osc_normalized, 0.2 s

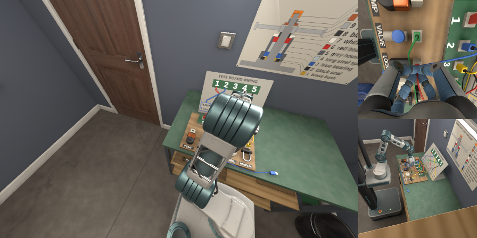R 437 74 86, 0 0 -100, 71 -70 0, 4, tips 0 -11 155, 10 0 155, 0 12 156, -13 0 156. Base. Head 20 52. Camera 11 188 705, 58 21 -79, 33 -94 0

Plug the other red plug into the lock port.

[0.000, 0.001, 0.032, 0.000, 0.000, 0.000, 0.88, 0.000, -0.137, 0.038, 0.175, 0.000, 0.064, 0.000, 0.169, 0.063, -0.163, 0.000, 0.063, 0.000, 0.000, 0.000, 0.000, 0.000]
